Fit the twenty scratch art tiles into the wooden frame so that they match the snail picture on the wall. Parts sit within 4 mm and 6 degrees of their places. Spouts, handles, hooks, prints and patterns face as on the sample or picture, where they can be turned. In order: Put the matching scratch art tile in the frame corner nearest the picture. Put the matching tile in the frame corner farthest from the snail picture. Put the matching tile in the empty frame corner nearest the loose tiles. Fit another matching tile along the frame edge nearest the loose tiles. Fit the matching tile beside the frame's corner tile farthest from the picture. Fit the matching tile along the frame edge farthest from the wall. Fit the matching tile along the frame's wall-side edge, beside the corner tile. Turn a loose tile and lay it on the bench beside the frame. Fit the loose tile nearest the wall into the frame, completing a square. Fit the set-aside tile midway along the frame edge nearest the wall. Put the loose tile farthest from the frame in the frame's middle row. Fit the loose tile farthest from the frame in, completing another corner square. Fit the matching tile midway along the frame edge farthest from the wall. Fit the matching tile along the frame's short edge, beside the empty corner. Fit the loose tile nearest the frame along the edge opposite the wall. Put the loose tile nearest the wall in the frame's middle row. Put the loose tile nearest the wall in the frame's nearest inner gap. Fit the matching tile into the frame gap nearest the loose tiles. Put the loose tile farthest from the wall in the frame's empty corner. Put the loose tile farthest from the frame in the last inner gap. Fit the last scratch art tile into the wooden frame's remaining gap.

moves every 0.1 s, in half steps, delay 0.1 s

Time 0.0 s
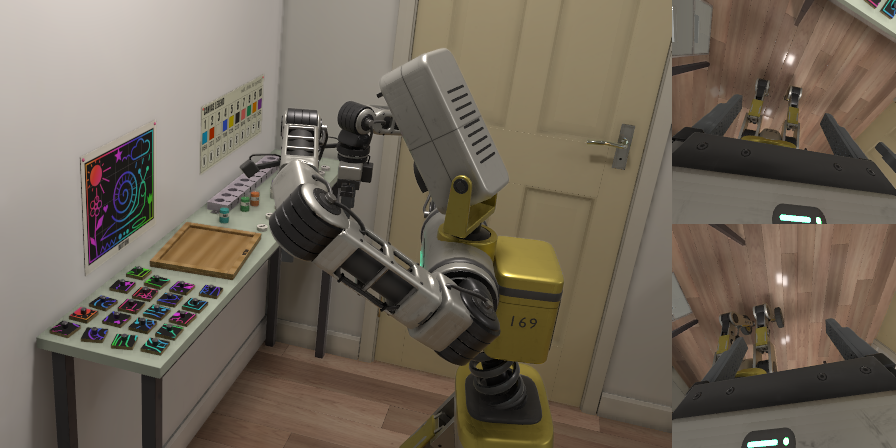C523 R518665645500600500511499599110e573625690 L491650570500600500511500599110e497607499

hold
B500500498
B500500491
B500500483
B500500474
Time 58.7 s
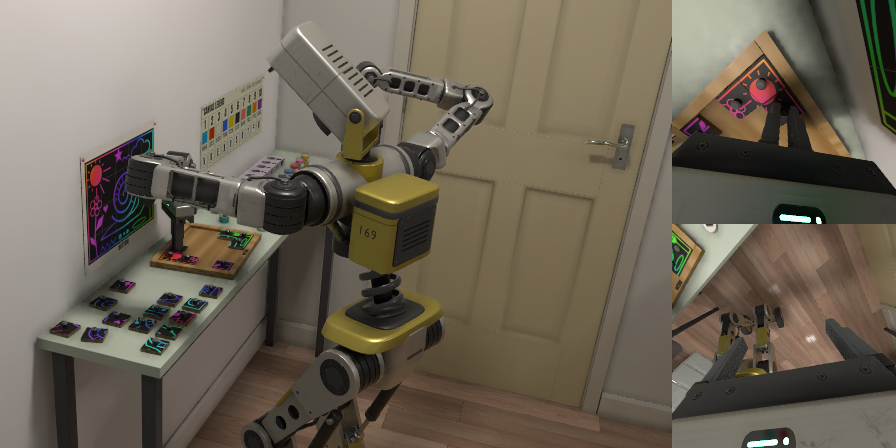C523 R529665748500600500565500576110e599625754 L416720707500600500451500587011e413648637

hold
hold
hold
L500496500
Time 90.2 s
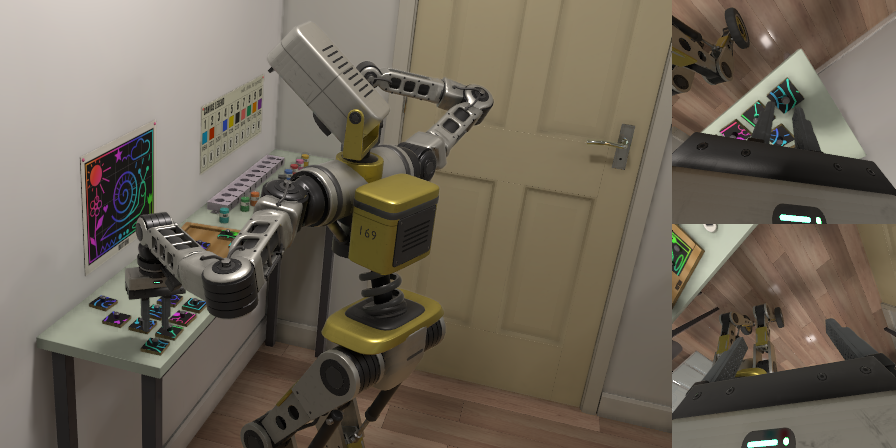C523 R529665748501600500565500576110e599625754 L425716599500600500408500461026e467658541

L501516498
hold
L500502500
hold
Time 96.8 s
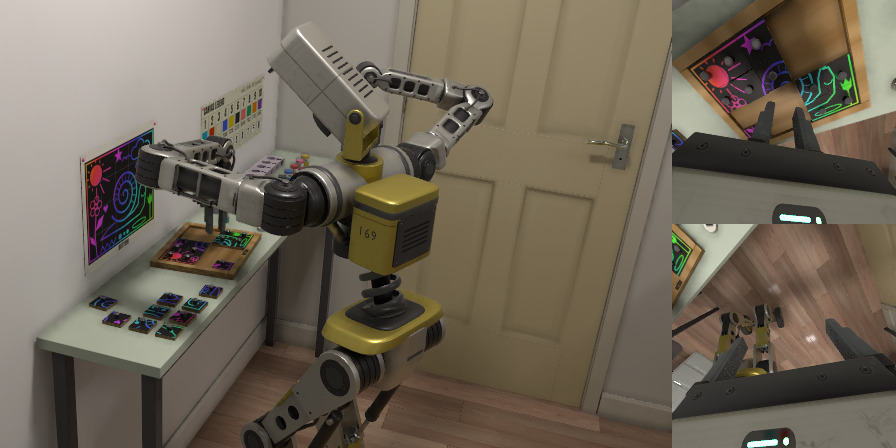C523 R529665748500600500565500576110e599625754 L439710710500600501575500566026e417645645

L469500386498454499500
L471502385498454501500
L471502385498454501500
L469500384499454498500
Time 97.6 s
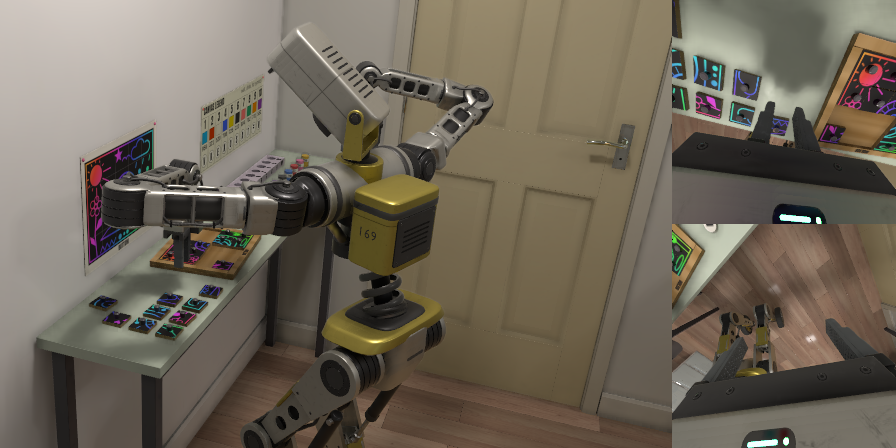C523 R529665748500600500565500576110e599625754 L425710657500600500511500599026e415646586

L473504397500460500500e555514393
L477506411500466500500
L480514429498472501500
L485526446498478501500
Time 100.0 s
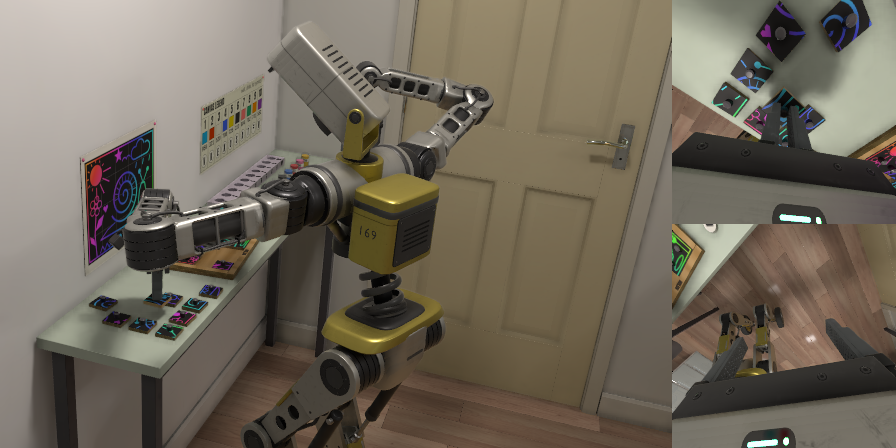C523 R529665748501600500565499576110e599625754 L419714633500600500477499597011e430650562

L518468545498524501500
L526482565500534500500
L533492582499542498500e445478580
L538498595499550498500e441476602
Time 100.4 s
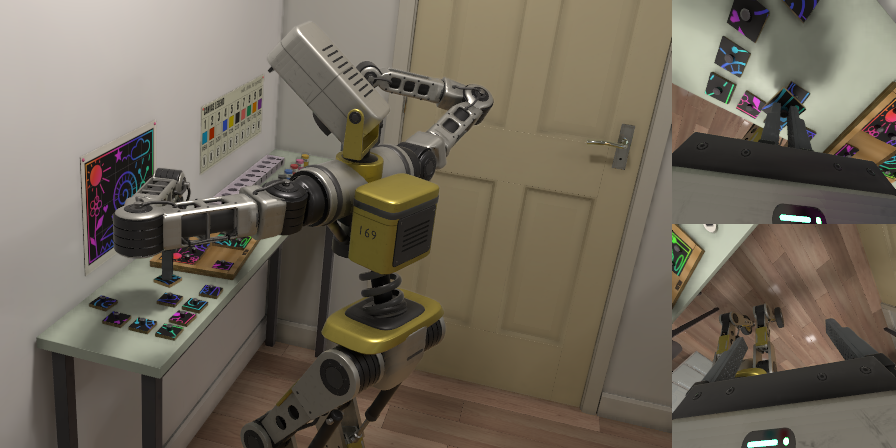C523 R529665748501600500565499576110e599625754 L424708644500600500498500600011e423648570

L541500605500554500500e447480619
L546502609502556499500e458486628
L546500609502556499500e471488630
L546500609502556499500e485488628
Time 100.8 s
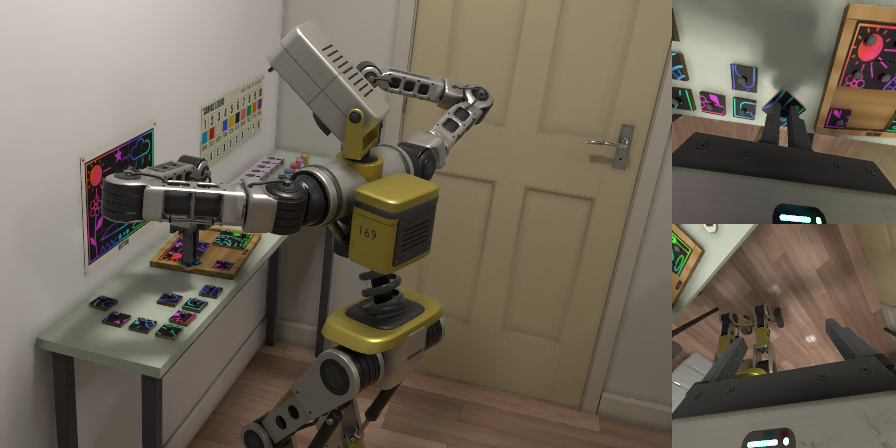C523 R529665748501600500565499576110e599625754 L433708667500600499538501592011e412644595

L546500609502558499500
L544498608500558500500
L543500606500556500500
L541502598502550499500
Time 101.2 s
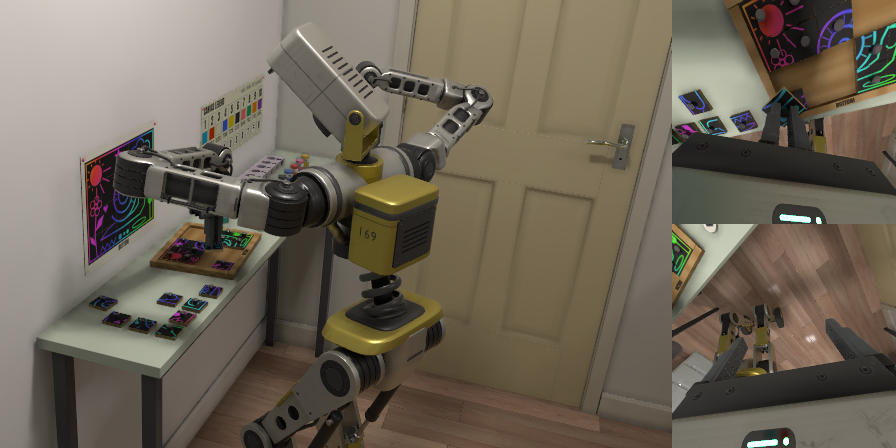C523 R529665748501600500565499576110e599625754 L443707691500600499574501567011e411642624

L537506585502544499500
L527516567502534499500
L520528550502526499500
L512536532502518499500
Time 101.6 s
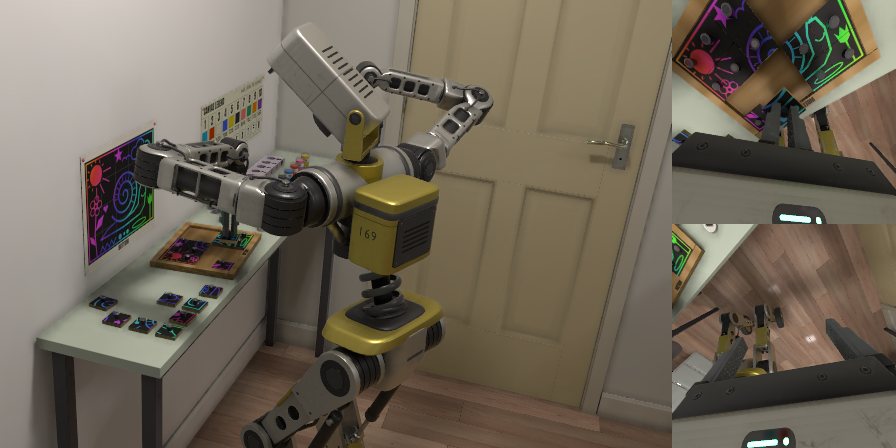C523 R529665748501600500565499576110e599625754 L450711709500600500592500540011e417645646

L508536519501510502500
L502528508
L501516502
L500508500
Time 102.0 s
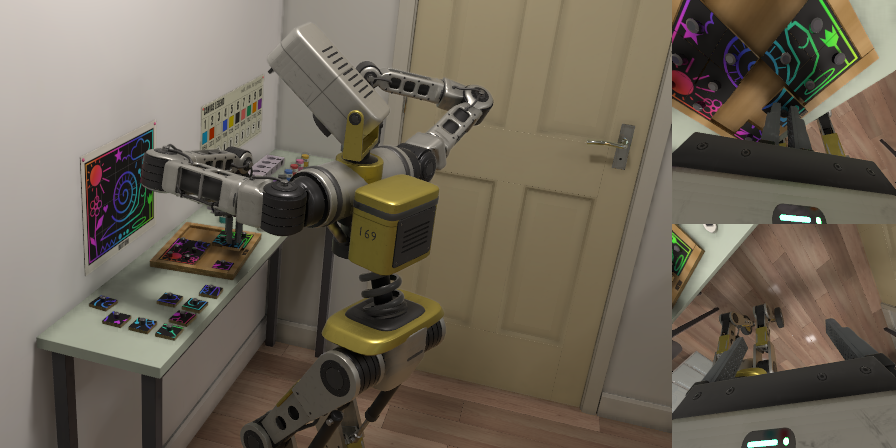C523 R529665748501600500565499576110e599625754 L451717712500600500593500536011e419648649

hold
hold
hold
L500508500
L500518500
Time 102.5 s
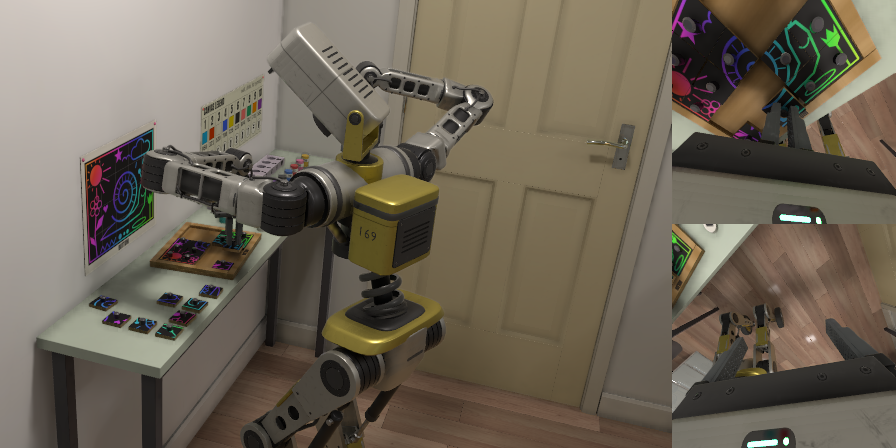C523 R529665748501600500565500576110e599625754 L451718712500600500593500536011e419649649

L502518501500502500500
L504512505
L503506503
L502504499500500500515
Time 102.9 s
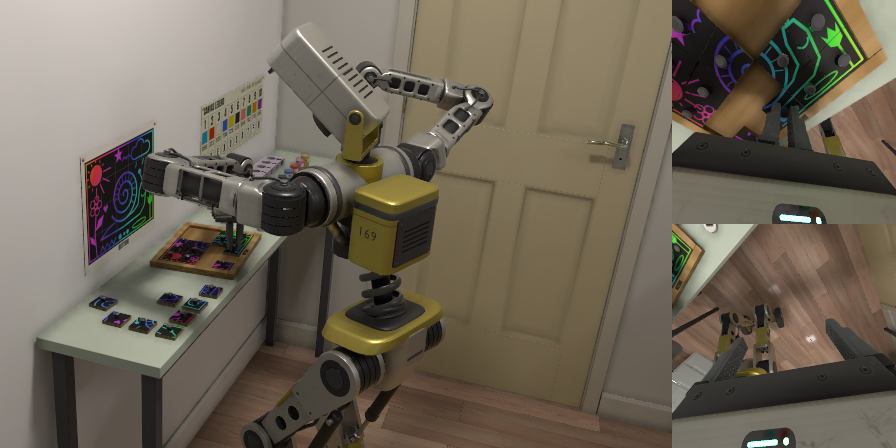C523 R529665748500600500565500576110e599625754 L452721712500600500594501535011e419651650

hold
hold
hold
L500496500
L500480500
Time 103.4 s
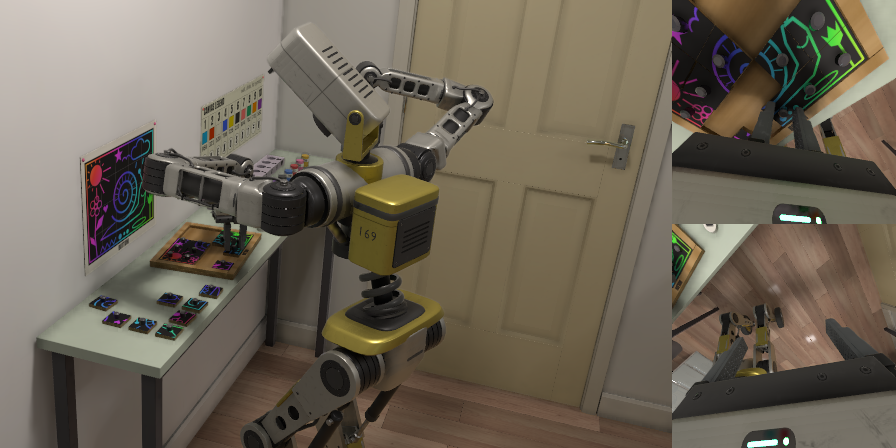C523 R529665748501600500565500576110e599625754 L452721712500600500594501535026e419651650

L499462496500496500500
L494456481499490498500
L490460461499484498500e483470464
L485470438498476499500
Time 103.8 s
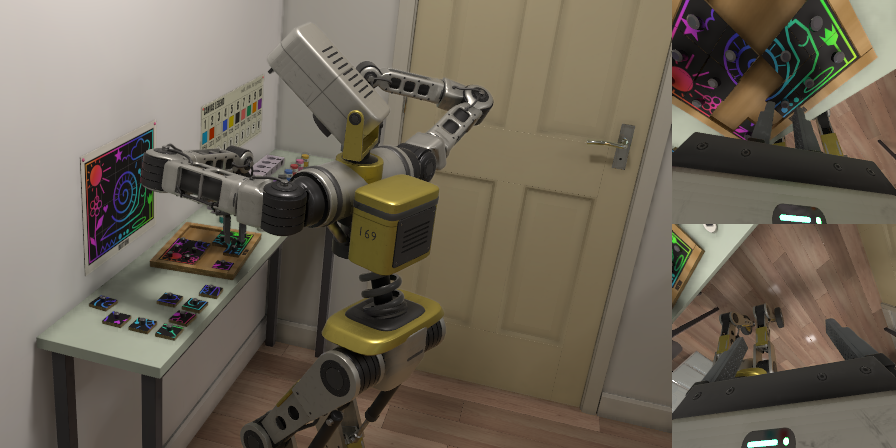C523 R529665748500600500565500576110e599625754 L452715710500600500592500538026e418648648

L481482418496466499500
L475494399495458497500
L473498385497452497500
L473500377497448497500
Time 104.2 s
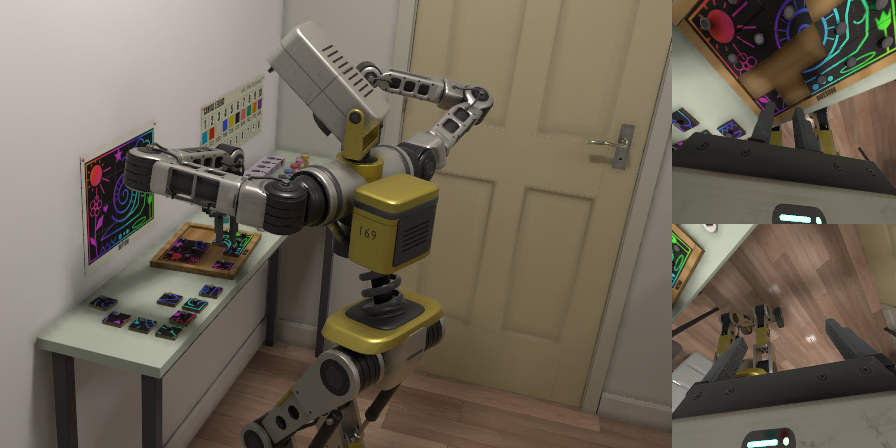C523 R529665748500600500565500576110e599625754 L448710693502600498580500560026e412644632

L473500377494448495500
L471500379494450495500
L471502379496450495500e524504354
L471502377496448495500
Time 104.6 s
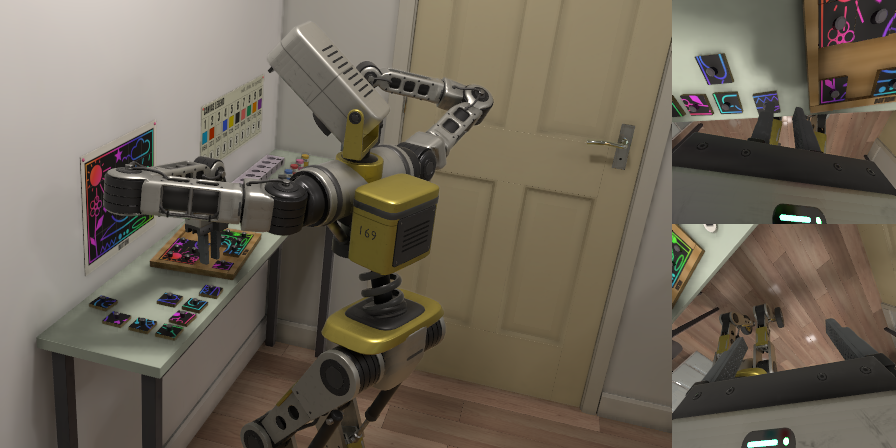C523 R529665748500600500565500576110e599625754 L441710666505600497552500586026e410645602

L473500377496448495500
L471500377499450496500
L471500379499450496500
L474502389498454494500
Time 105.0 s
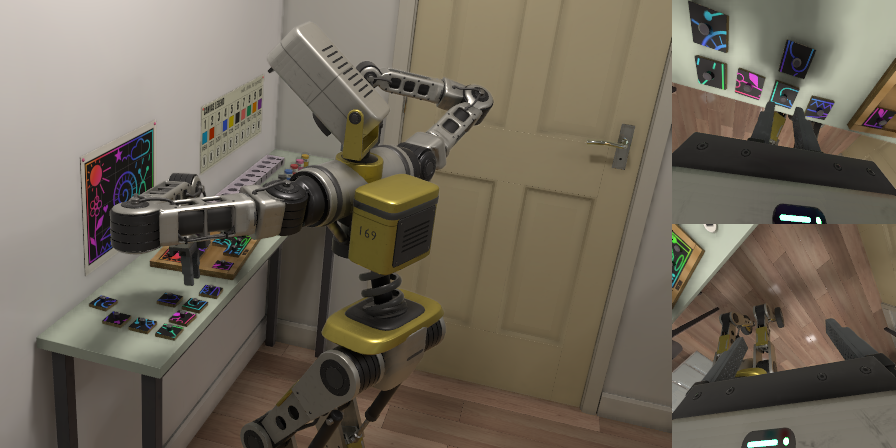C523 R529665748500600500565500576110e599625754 L435710640510600499515499599026e424648568

L476508403498460494500
L480516422497468497500
L486524441498476499500e560514465
L490532461500486500500
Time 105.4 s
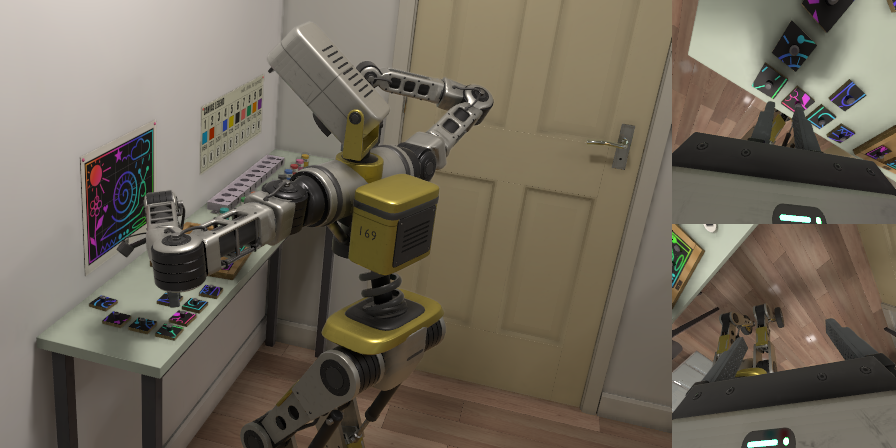C523 R529665748500600500565500576110e599625754 L431712619513599502484500599026e446652549

L493532477500492500500
L497526490
L498516499
L500508500
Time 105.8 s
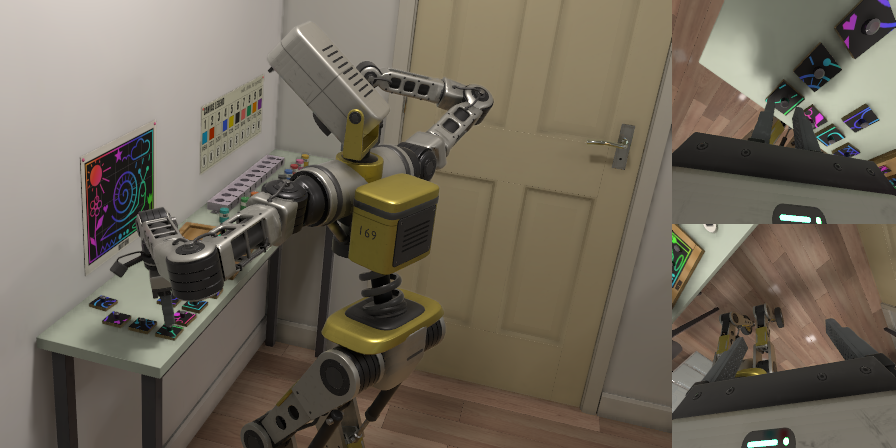C523 R529665748501600500565499576110e599625754 L429718613514599503477500597026e452654546

L500502500
hold
hold
L500514500
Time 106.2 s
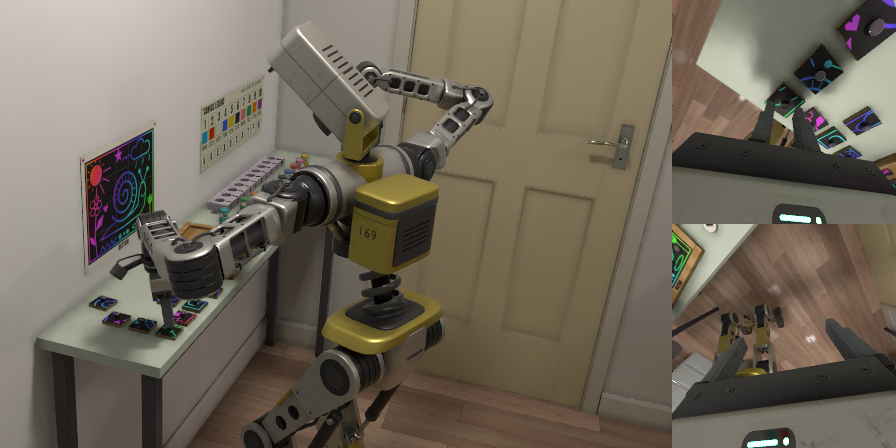C523 R529665748501600500565500576110e599625754 L429719613513599503477500597026e451653546

L500526500
L500520500
L500508500500500500474
hold
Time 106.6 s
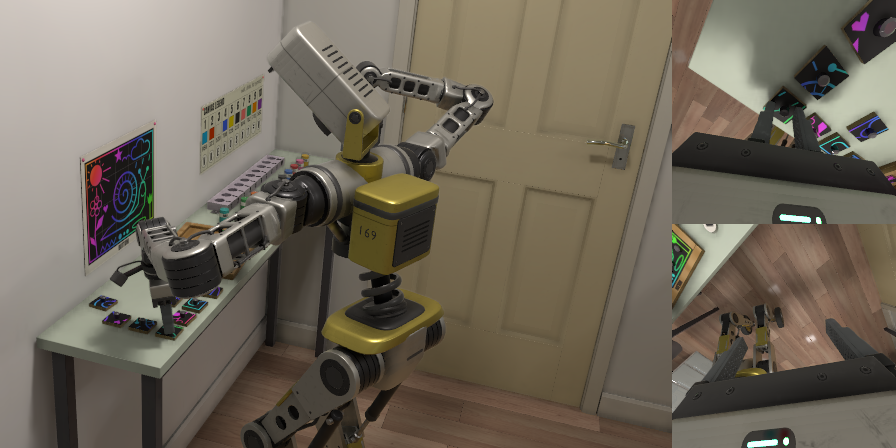C523 R529665748501600500565500576110e599625754 L429723613514599503477500597025e450653547

hold
hold
L500498500
L500482500
L501460502
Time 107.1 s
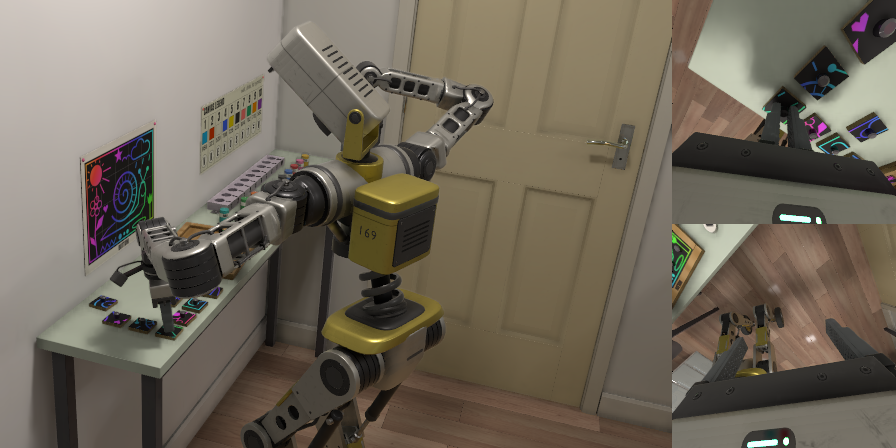C523 R529665748501600500565499576110e599625754 L429721613513599503477500597011e451653546

L502446506
L502442512
L501454531
L502470554
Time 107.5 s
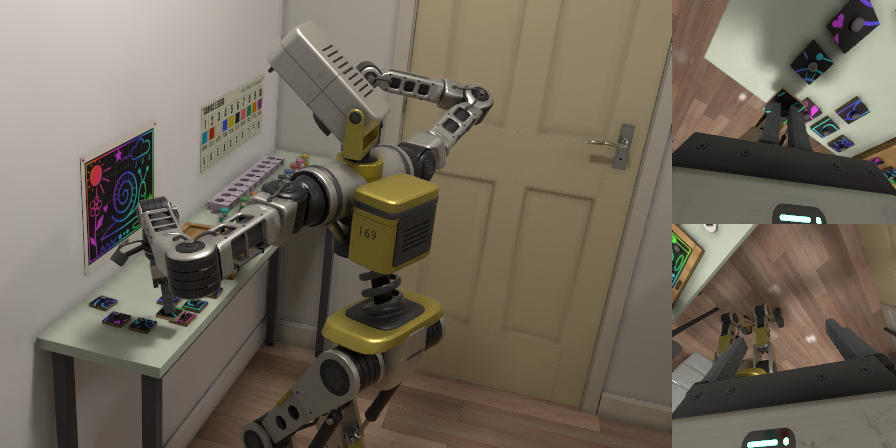C523 R529665748500600500565499576110e599625754 L429710616513599503477500597011e449653548

L503484577500498500500
L503492597
L504496616
L503500627502498499500e400474618
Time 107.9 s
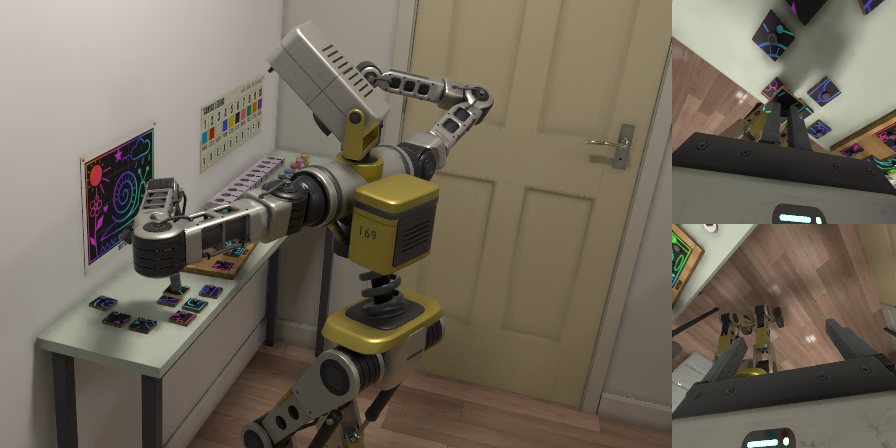C523 R529665748501600500565499576110e599625754 L430708633513599503476500597011e435650557

L505500630502496499500e414470629
L505500632e430476634
L503500633
L503500633502498499500
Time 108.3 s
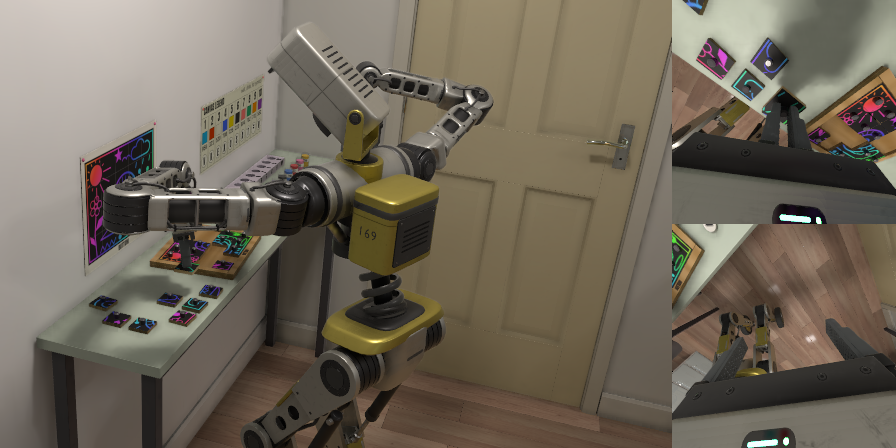C523 R529665748501600500565499576110e599625754 L431708665513599503474500597011e413644593

L503500633
L505500632500498500500
L503500633500498500500
L503500631502496501500e517498624
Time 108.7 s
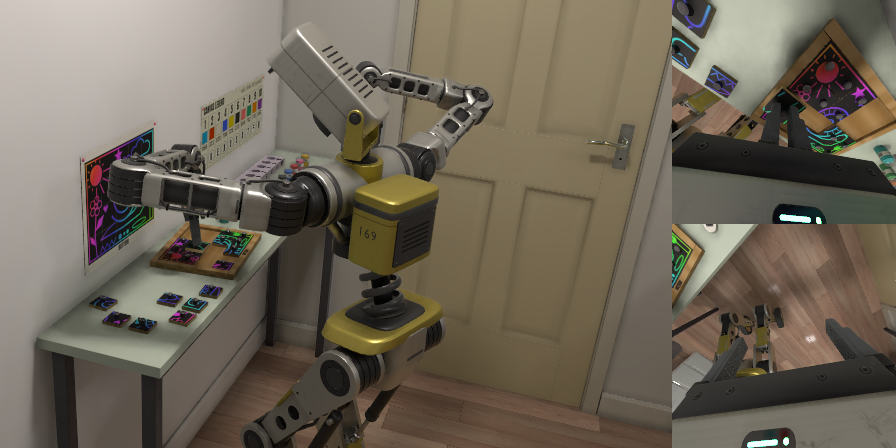C523 R529665748501600500565499576110e599625754 L432708691514599503473501596011e410644616

L503500631
L500502630502498501500
L501504619
L500506602
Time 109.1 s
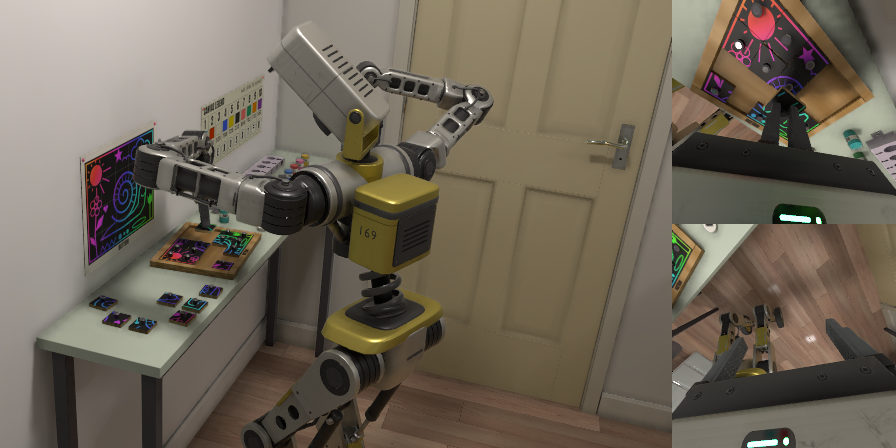C523 R529665748501600500565499576110e599625754 L433708719514599503471501596011e416644643

L498516582502498501500
L496526562
L495534539
L496536522
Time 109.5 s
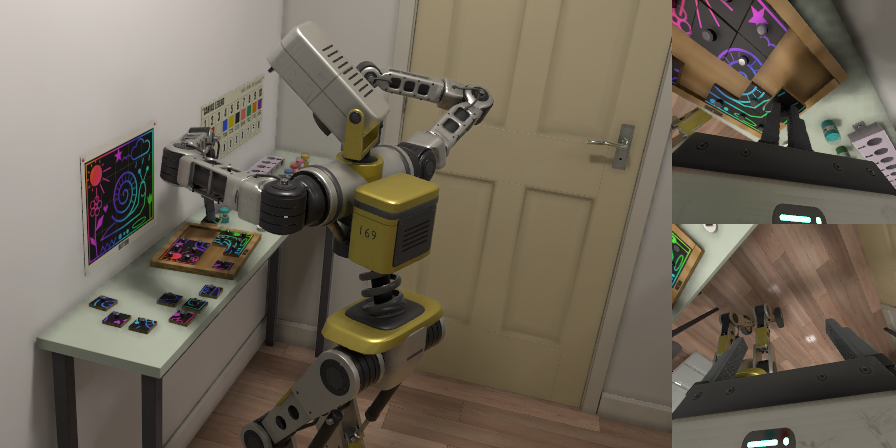C523 R529665748501600500565499576110e599625754 L434712736514599504470500595011e427649661

L497528509
L496518501
hold
hold
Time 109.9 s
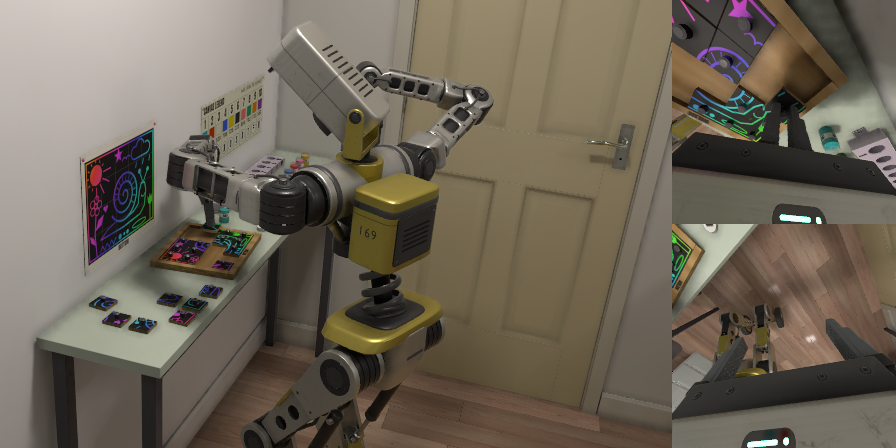C523 R529665748501600500565499576110e599625754 L434717738513599505470500595011e429652664

L500500500
hold
L500502500
L500510500
L501518502
L501516504500498500500
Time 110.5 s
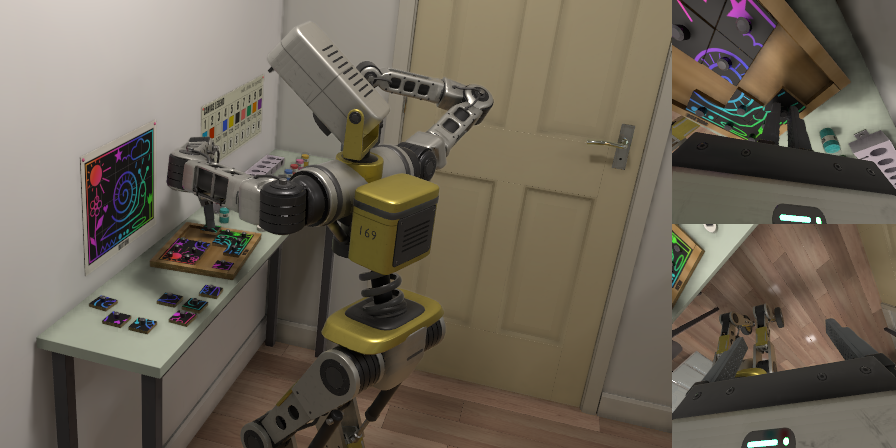C523 R529665748501600500565500576110e599625754 L434719738513599504470500595011e430654664

L503510503
L502506501
L502506501500500500515
hold
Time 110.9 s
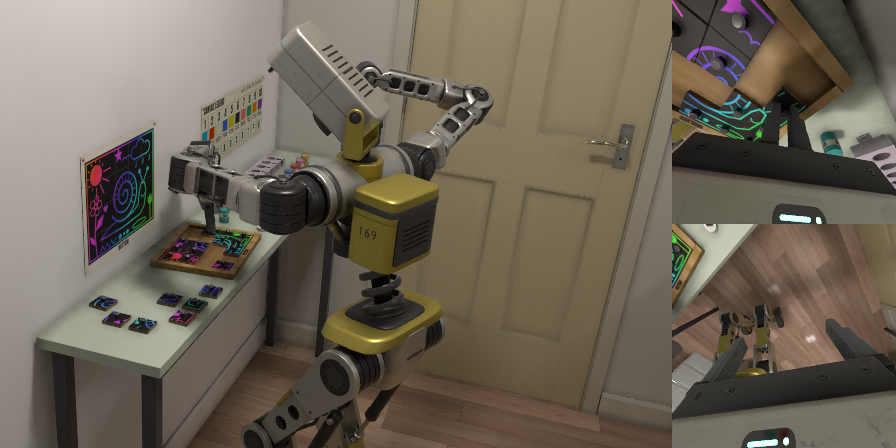C523 R529665748501600500565499576110e599625754 L434721738513599504469500595012e430654664

hold
hold
L500496500
L499480498
L500462494500498500500
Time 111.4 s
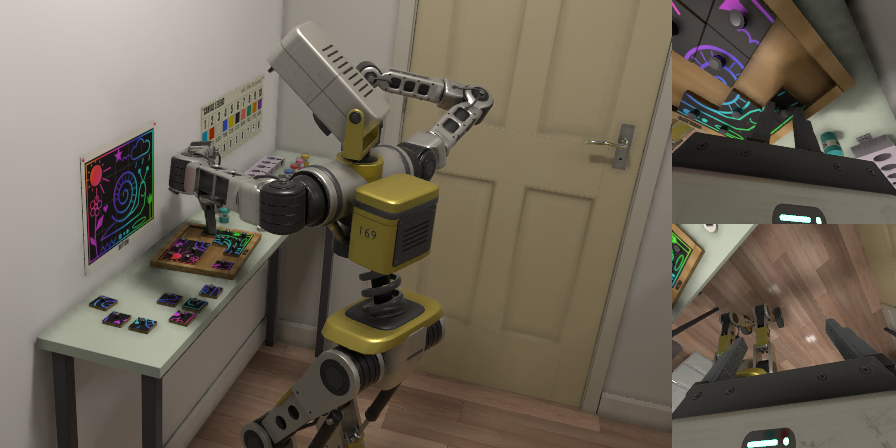C523 R529665748501600500565500576110e599625754 L434720738513599504469500595026e430654664

L502456479498488501500
L507460460499478502500
L509470434499464502500
L510482411497452503500
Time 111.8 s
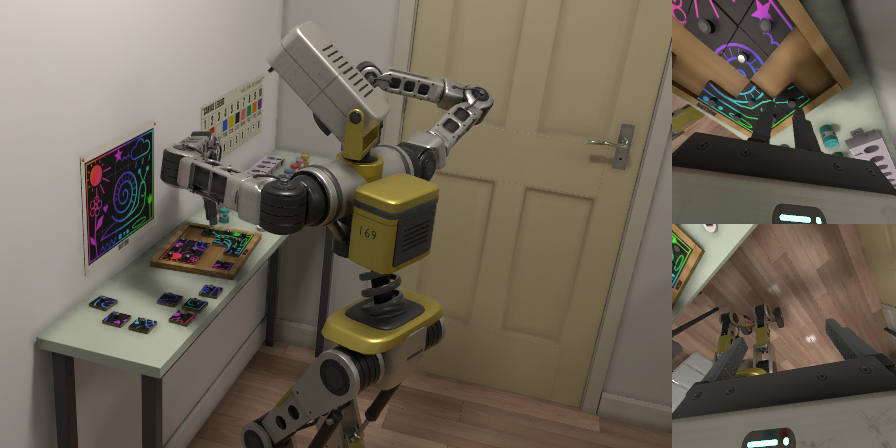C523 R529665748501600500565500576110e599625754 L435712734512599505461500592026e425649659

L514492389497440503500e450462405
L516498376495430504500
L518500367495426504500
L518502367493428504500
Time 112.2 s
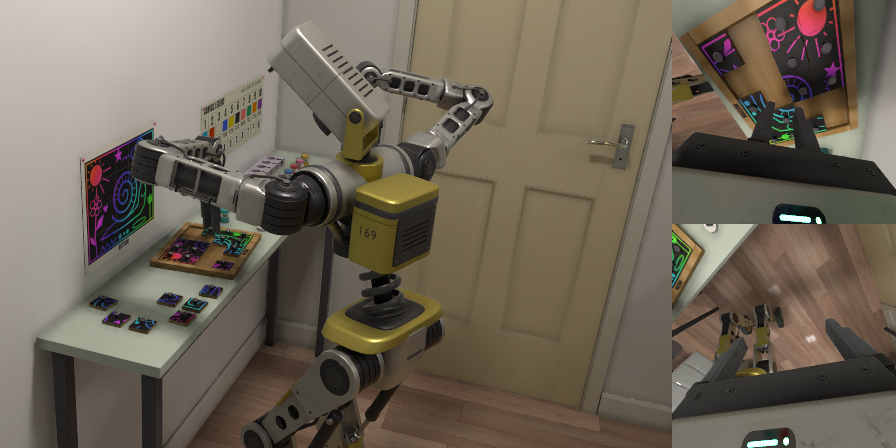C523 R529665748500600500565500576110e599625754 L438710711506600507426500567026e415641639

L518502367492428502500
L518502369492428500500
L515504380494434500500
L514506397494442500500
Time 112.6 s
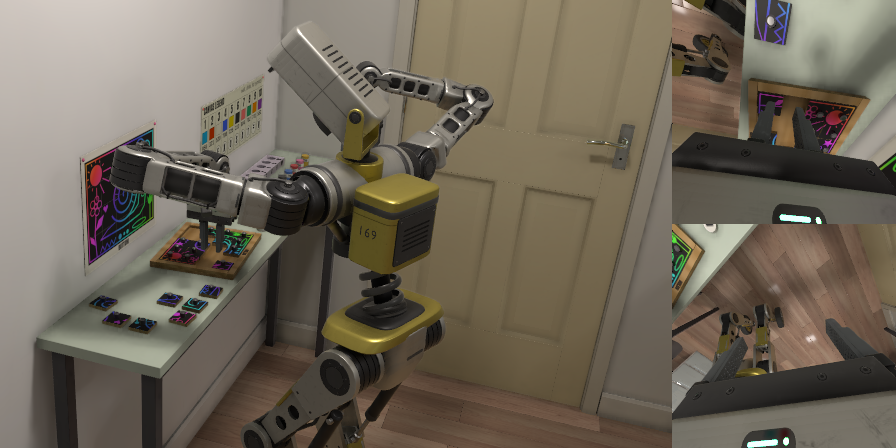C523 R529665748500600500565500576110e599625754 L442710682500600504402500519026e411638616

L510516417493454498500e506504438
L506526438496464499500
L506532458496476499500
L503534476498488499500
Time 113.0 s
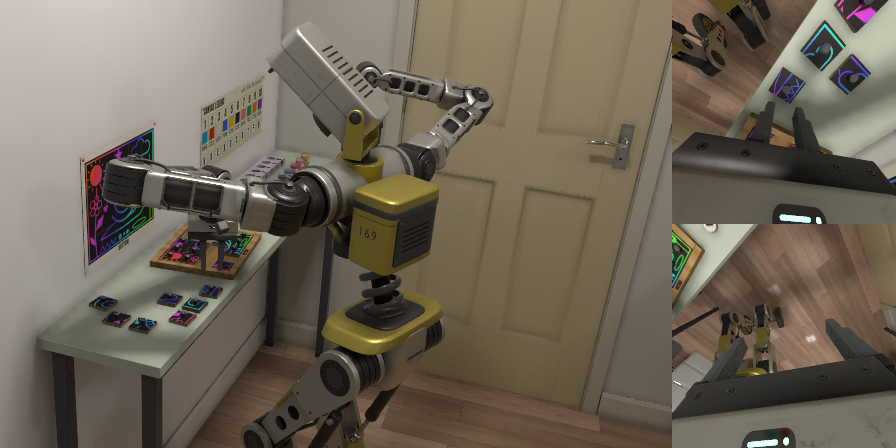C523 R529665748500600500565500576110e599625754 L444714662500600501402500480026e411640600

L501528489498496501500
L501516498
L501508502500500500500
hold
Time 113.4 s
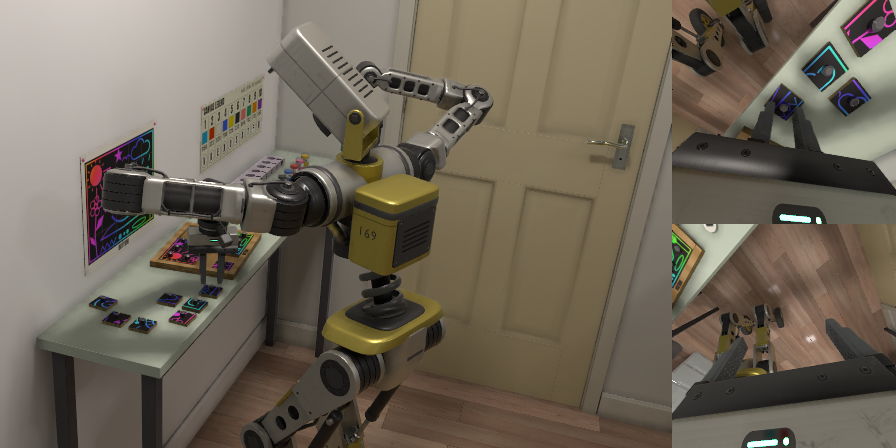C523 R529665748500600500565500576110e599625754 L445719660500600500403500477026e411642600

hold
hold
L500514500
L500526500
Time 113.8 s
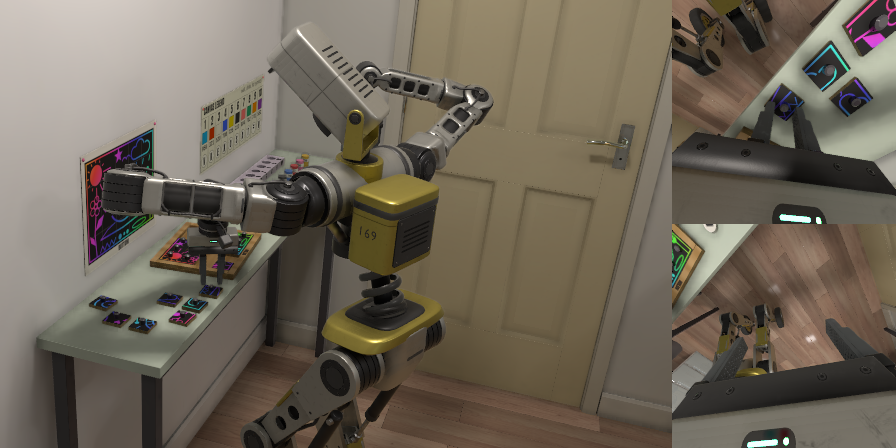C523 R529665748501600500565499576110e599625754 L445720660500600500403500477026e411643600

L500520500
L500508500500500500474
hold
hold
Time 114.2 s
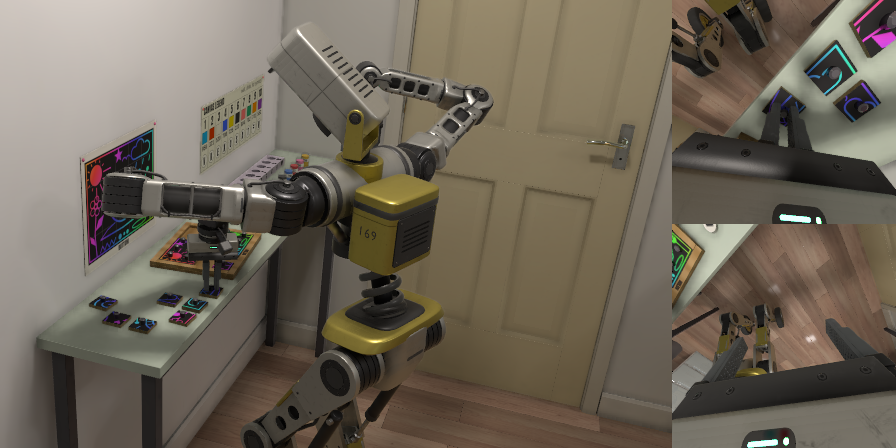C523 R529665748501600500565499576110e599625754 L445723660500600500403500477011e411644601

hold
L500498500
L500480500
L500460500
L500446500500502500500
L501442504500508500500
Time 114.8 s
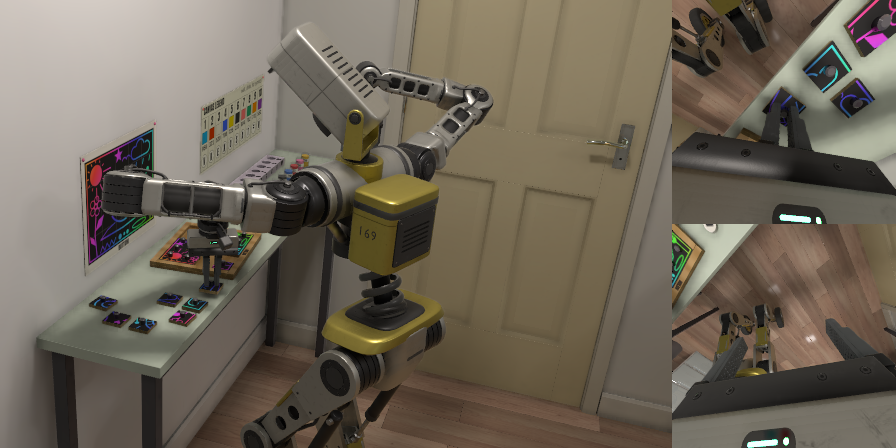C523 R529665748501600500565500576110e599625754 L445717660500600500403500477011e411641599

L501452510500520500500e504470505
L501468516498534501500
L501482523498550501500
L502492529500562500500
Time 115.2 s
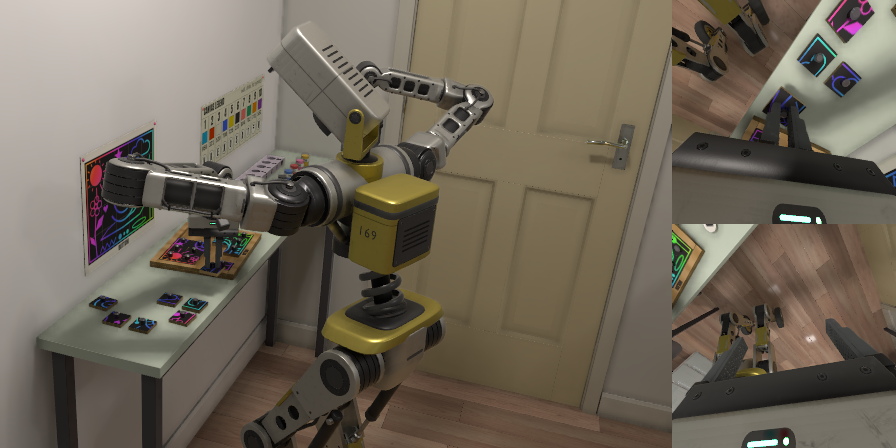C523 R529665748501600500565499576110e599625754 L445709662500600500400500492011e412637600

L504498534500574500500
L505500536500582500500
L505500538500584500500e498494540
L504500539502584499500e502492541
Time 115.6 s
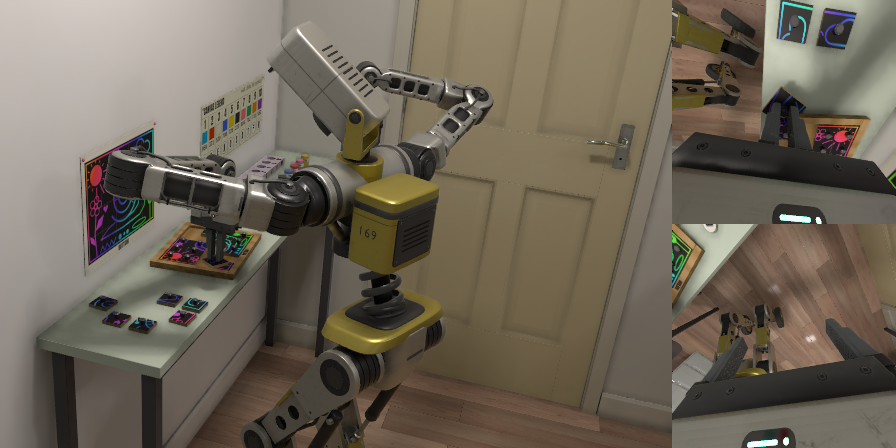C523 R529665748501600500565499576110e599625754 L446708669500600500410500544011e411637608

L504500539502584499500
L505500538500586500500
L505500538500586500500
L504500539500586500500
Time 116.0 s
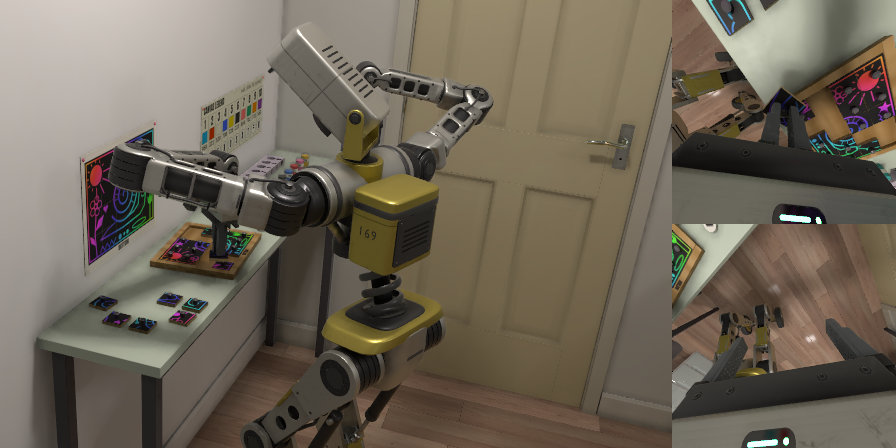C523 R529665748501600500565499576110e599625754 L447708677500600500455500589011e411636617

L504500539500584500500e503502537
L504500539500584500500e505500538
L505500538500586500500e508498539
L505500538500586500500
